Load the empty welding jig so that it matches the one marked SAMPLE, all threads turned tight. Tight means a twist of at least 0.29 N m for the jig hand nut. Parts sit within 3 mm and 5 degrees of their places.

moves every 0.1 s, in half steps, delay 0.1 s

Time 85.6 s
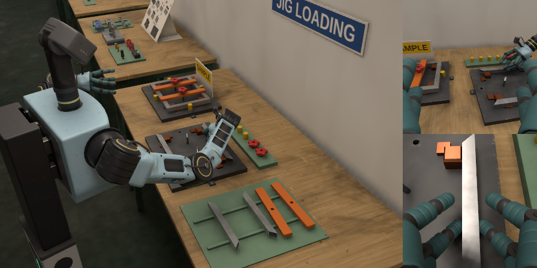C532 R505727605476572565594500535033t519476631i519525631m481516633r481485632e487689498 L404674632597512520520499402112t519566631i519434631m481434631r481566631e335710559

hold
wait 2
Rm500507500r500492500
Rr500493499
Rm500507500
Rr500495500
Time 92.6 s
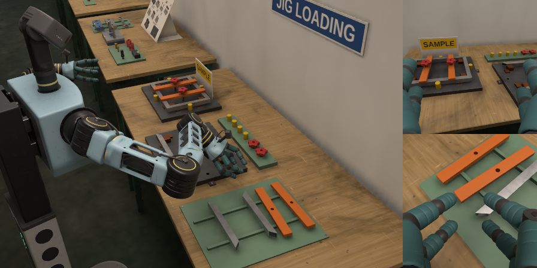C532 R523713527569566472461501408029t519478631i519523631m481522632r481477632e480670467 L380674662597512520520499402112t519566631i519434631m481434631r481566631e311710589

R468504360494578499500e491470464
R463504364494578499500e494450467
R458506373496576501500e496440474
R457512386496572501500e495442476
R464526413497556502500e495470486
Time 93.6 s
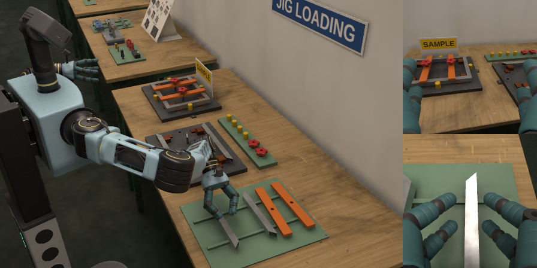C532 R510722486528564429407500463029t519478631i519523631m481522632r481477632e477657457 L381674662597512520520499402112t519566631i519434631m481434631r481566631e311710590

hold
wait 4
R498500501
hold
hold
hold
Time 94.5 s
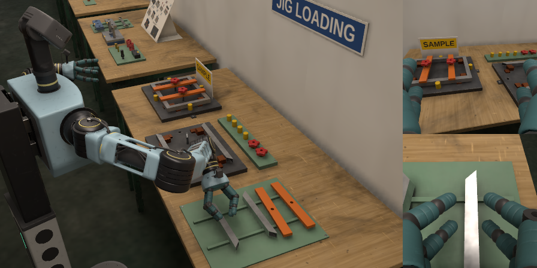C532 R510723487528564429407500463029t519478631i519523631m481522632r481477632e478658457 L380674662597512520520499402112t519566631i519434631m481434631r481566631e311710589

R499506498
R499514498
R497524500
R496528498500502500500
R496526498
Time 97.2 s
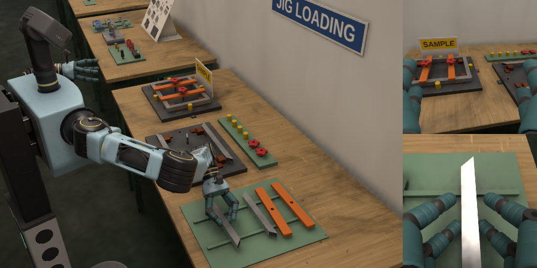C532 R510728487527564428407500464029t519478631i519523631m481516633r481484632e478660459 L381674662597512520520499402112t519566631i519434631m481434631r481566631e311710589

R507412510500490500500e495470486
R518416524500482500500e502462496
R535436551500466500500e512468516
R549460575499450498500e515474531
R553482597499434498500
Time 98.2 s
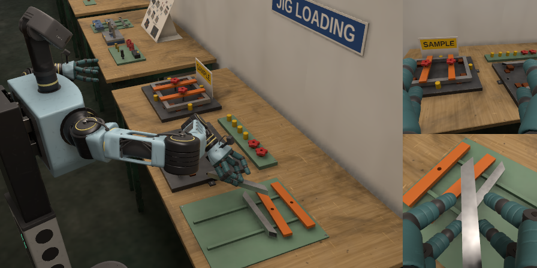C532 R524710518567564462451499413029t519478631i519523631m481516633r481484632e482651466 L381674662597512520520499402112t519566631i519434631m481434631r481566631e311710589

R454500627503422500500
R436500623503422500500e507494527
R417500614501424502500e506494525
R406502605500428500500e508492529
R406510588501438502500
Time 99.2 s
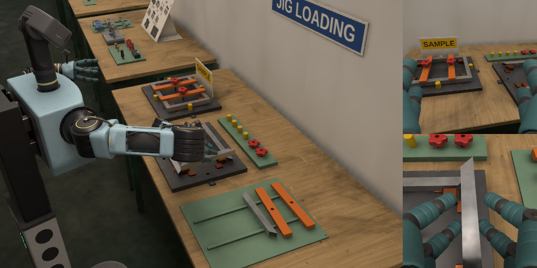C532 R499717559572564527536499407029t519478631i519523631m481516633r481484632e486652479 L380674662597512520520499402112t519566631i519434631m481434631r481566631e311710589

R496522498
hold
hold
hold
R497502502500504500500
R494508505500506500500
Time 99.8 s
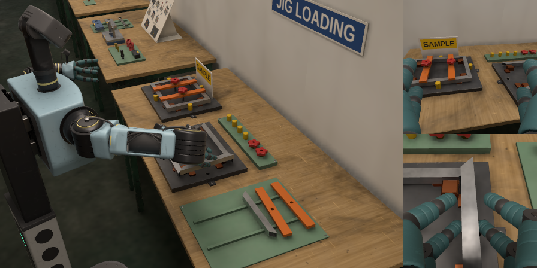C532 R498721560571564528537500407029t519478631i519523631m481516633r481484632e486654480 L380674662597512520520499402112t519566631i519434631m481434631r481566631e311710589

R492518506500508500500
R492526506
R494526505500504500500
R495520504
R497512502
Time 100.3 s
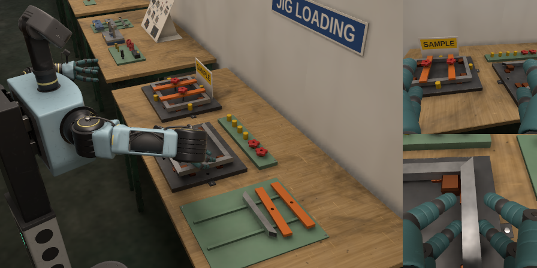C532 R497726561572564525532500405029t519478631i519523631m481516633r481484632e486657485 L380674662597512520520499402112t519566631i519434631m481434631r481566631e311710589

R497506502
hold
hold
hold
Rm500508500r500492500
Rm500507500r500493499
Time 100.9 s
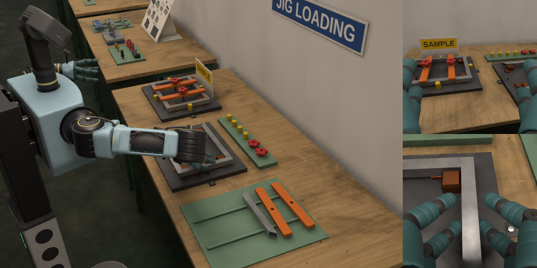C532 R497727562573564524532500405029t519478631i519523631m481516633r481485632e486658486 L380674662597512520520499402112t519566631i519434631m481434631r481566631e311709589

Rm500507499
Rm500505499r500495500
Rm500502499r500498500
hold
hold
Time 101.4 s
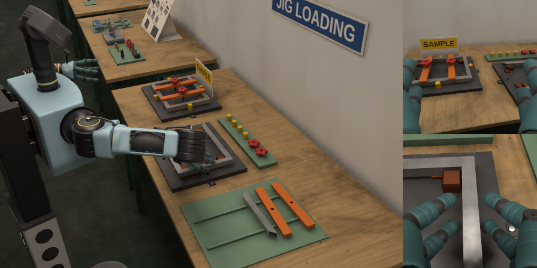C532 R497728562572565524532500405029t519478631i519523631m481524632r481477631e486658486 L380674662597512520520499402112t519566631i519434631m481434631r481566631e311710589

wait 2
R499486498t500498500i500502500m500500499r500498500e501488504
R499472498
R500446497r500499500
R504430492500504500500
R518428477500514500500
R536442457500528500500
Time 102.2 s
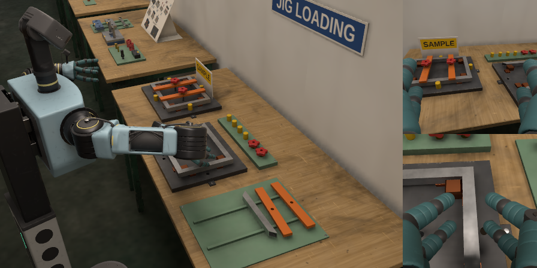C532 R497720562572565524532500405032t519476631i519525631m481524631r481476631e486654484 L380674662597512520520499402112t519566631i519434631m481434631r481566631e310710590

R557466432500546500500
R573486410500560500500
R580498395499570498500e495500472
R583502389499574498500e495500479
R578502389499576498500
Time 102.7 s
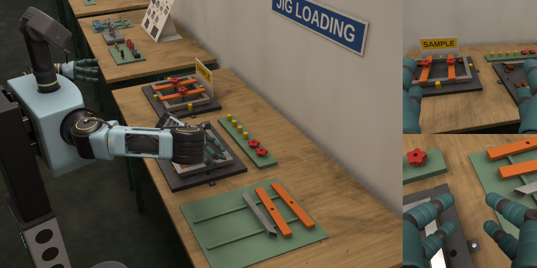C532 R510712546576565499498500400033t519476631i519525631m481524631r481476631e485652476 L380674662597512520520499402112t519566631i519434631m481434631r481566631e311710590

R575504389499578498500
R569504391499578498500
R566504390499576498500
R562504394499576498500
R560504398499574498500
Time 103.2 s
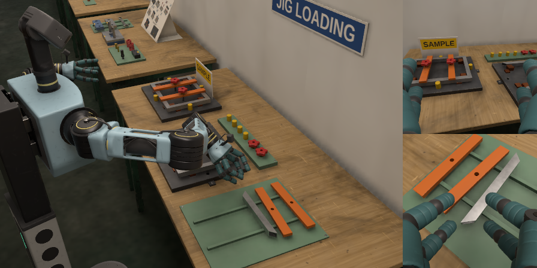C532 R526713521563565457443500418033t519476631i519525631m481524631r481476631e484653472 L380674662597512520520499402112t519566631i519434631m481434631r481566631e311710589

R553506405499572498500
R547514414499566498500
R535526435499552498500
R521538458499534498500
R509540479499518498500
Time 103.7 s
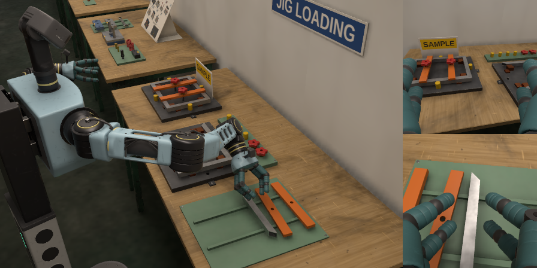C532 R537716500533565431410500457033t519476631i519525631m481524631r481476631e484655474 L380674662597512520520499402112t519566631i519434631m481434631r481566631e311710589

R503534490
R500520497
R499508498
hold
hold
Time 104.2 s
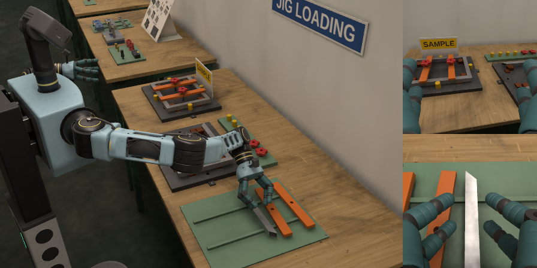C532 R538722498528564428407500464033t519476631i519525631m481524631r481476631e485658477 L380674662597512520520499402112t519566631i519434631m481434631r481566631e311710589

hold
R499508498
R499516498
R497524500501500502500
R497528500
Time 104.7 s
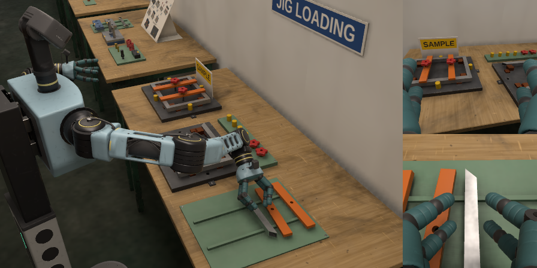C532 R538724497528564428407500464033t519476631i519525631m481524631r481476631e485659477 L380674662597512520520499402112t519566631i519434631m481434631r481566631e311710589

R497526500
R499524498
R499518498
R499514498
hold
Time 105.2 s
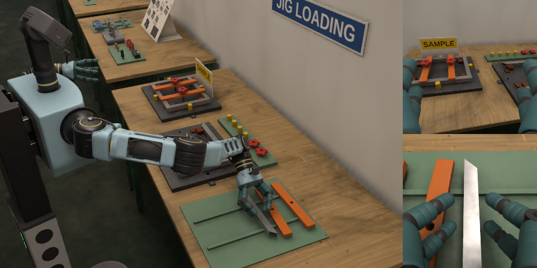C532 R538730498527564429407500464033t519476631i519525631m481524631r481476631e485661479 L380674662597512520520499402112t519566631i519434631m481434631r481566631e311710589

hold
hold
Rm500493500r500508500
Rm500493501
Rm500493501r500508500
Rm500492500r500509499
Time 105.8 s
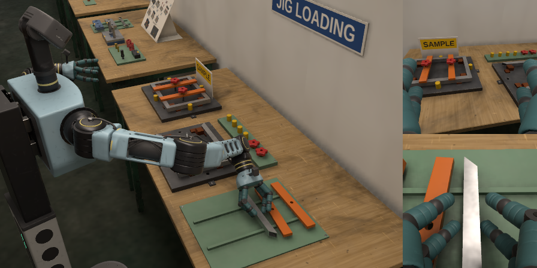C532 R538731498527565429407500464033t519476631i519525631m481519631r481482631e485662479 L380674662597512520520499402112t519566631i519434631m481434631r481566631e311710589

Rm500491499r500509499
Rm500490498r500510498
Rr500510497
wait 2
R499488498
R499474498
R499446498e501472487
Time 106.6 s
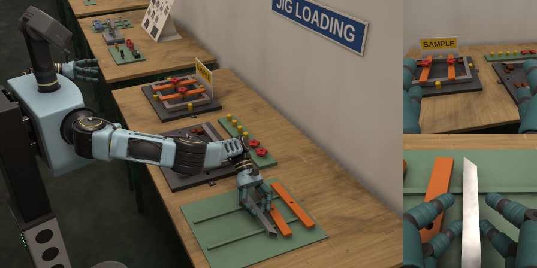C532 R538730498527565429407499464033t519476631i519525631m481517633r481485632e485661479 L380674662597512520520499402112t519566631i519434631m481434631r481566631e311710589

R498422501499498498500
R499410516499496498500
R501414536500490500500
R506436570500480500500
R509462602500470500500
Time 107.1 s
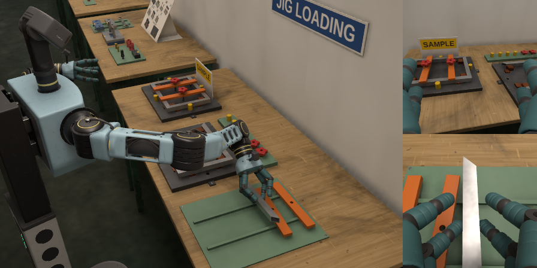C532 R538715500530564430408500461033t519476631i519525631m481517633r481485632e485655476 L380674661597512520520500402112t519566631i519434631m481434631r481566631e311710589

R509484629500462500500
R504492643500458500500
R496496648499454498500
R488498647502454499500
R479498646502454499500
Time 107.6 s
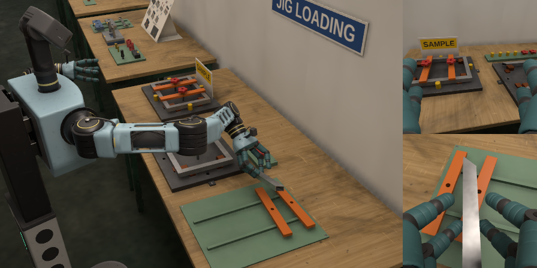C532 R541710527548564440422499437033t519476631i519525631m481517633r481485632e487654492 L381674662597512520520499402112t519566631i519434631m481434631r481566631e311710589

R471498644502452499500
R461500644500452500500
R453500640500452500500
R443500637503454500500
R435500633503454500500
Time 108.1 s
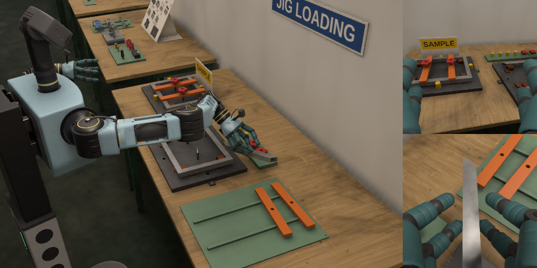C532 R535710560566564460449499414033t519476631i519525631m481517633r481485632e484654510 L380674662597512520520499402112t519566631i519434631m481434631r481566631e311710589

R428500629502454499500
R420500624502454499500
R411500619500456500500
R404498613501456502500
R398498608501458502500
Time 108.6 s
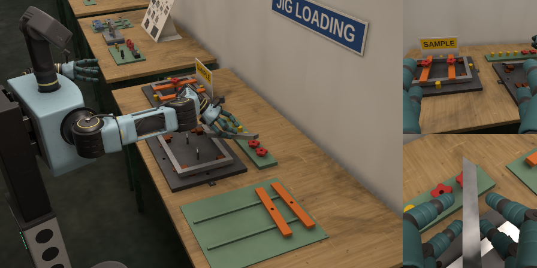C532 R520710590575564484480499402033t519476631i519525631m481517633r481485632e478655524 L380674662597512520520499402112t519566631i519434631m481434631r481566631e311710589

R393498602503458500500
R386500595503460500500
R381498588503460500500
R378498583500460500500
R376500577500462500500
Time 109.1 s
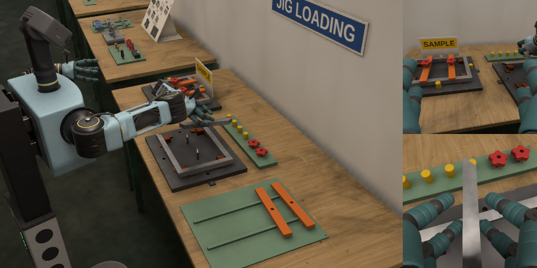C532 R496710614576564508511500401033t519476631i519525631m481517633r481485632e470655537 L380674662597512520520499402112t519566631i519434631m481434631r481566631e311710589

R386508565500466500500
R401520551501472502500
R433538534501480502500
R462550515
R484548504
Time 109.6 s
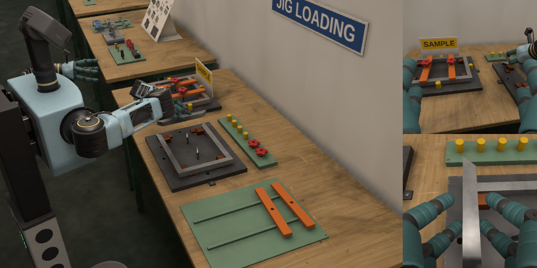C532 R473714629572564526534499406033t519476631i519525631m481517633r481485632e460657546 L380674662597512520520499402112t519566631i519434631m481434631r481566631e311710589

R494538499
R498520497
R499508496
hold
hold
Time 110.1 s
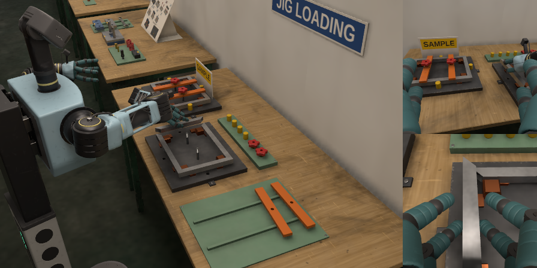C532 R471722630571564527536500407033t519476631i519525631m481517633r481485632e458661547 L380674662597512520520499402112t519566631i519434631m481434631r481566631e311710589

hold
hold
hold
R501498494
hold
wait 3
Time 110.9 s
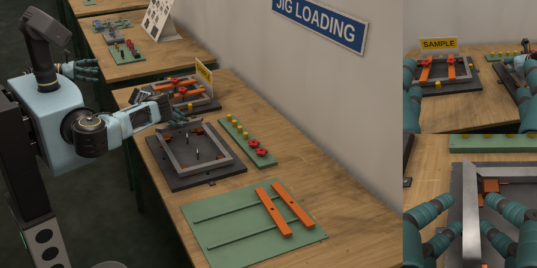C532 R471722630571564527536500407033t519476631i519525631m481517633r481485632e458661547 L380674662597512520520499402112t519566631i519434631m481434631r481566631e311710589

R498500494
R499504491
R499512488500502500500
R501518487
R500520490
R500520493
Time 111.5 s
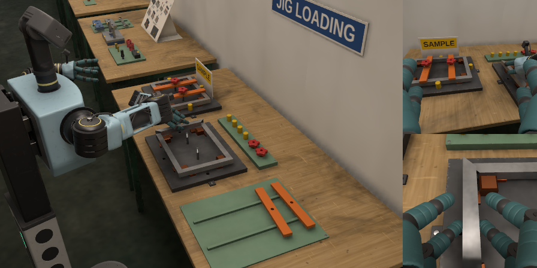C532 R471724628572564527535500406033t519476631i519525631m481517633r481485632e458662546 L380674662597512520520499402112t519566631i519434631m481434631r481566631e311710589

R500516493
R500510493
R501506492
hold
hold
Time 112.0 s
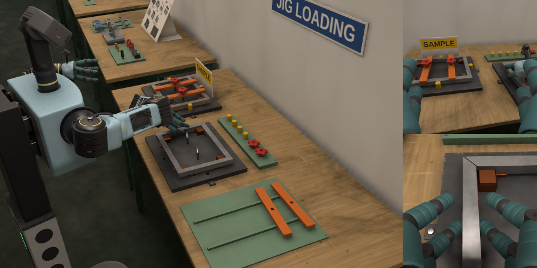C532 R471727627572564527535500406033t519476631i519525631m481517633r481485632e458664546 L380674662597512520520499402112t519566631i519434631m481434631r481566631e311710589

hold
Rm500507500r500492500
Rm500508500r500493499
hold
Rm500505499r500494499
Rm500501499r500497500
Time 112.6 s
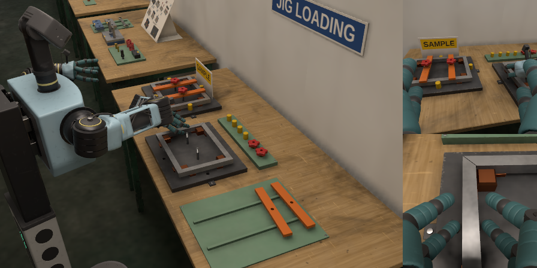C532 R471728627572565527535500406033t519476631i519525631m481523633r481479631e458664546 L380674662597512520520499402112t519566631i519434631m481434631r481566631e311710589

Rr500499500
Rm500499499
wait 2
R500488497
R500476497
R500452497
R500434497
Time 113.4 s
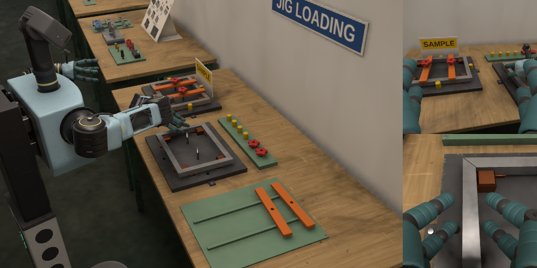C532 R471726627572565527535500406033t519476631i519525631m481524631r481477631e459663546 L380674662597512520520499402112t519566631i519434631m481434631r481566631e311710589

R500422497
R500424497
R500436497
R500454497
R500474497
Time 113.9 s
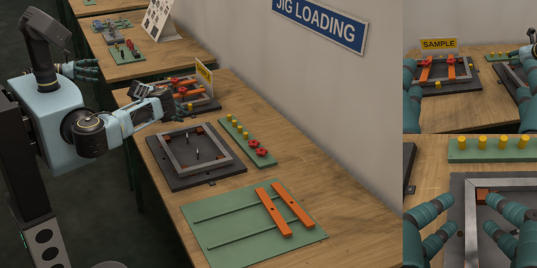C532 R471711627571565527536500407033t519476631i519525631m481524631r481477631e462655544 L380674662597512520520499402112t519566631i519434631m481434631r481566631e311710589

hold
hold
hold
B500500501
B500500511
B500501527
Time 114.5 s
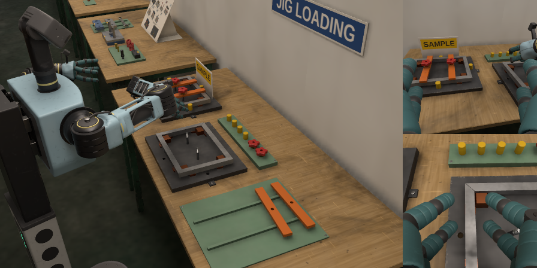C532 R471708627572565527535500406033t519476631i519525631m481524631r481477631e462654544 L380674662597512520520499402112t519566631i519434631m481434631r481566631e311710589

B499501545
B499501556
B499501561
B499501557
R502498496 B499501545
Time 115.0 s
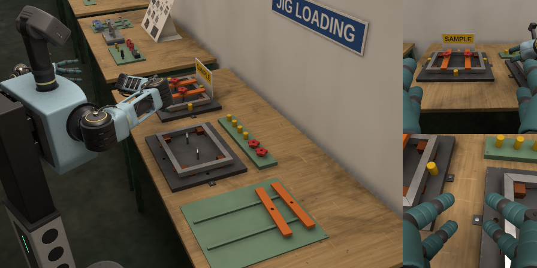C532 R453708643566564538550500413033t519476631i519525631m481524631r481477631e458654559 L357674662593512535536499407112t519566631i519434631m481434631r481566631e301710579

B500501528
hold
hold
hold
hold
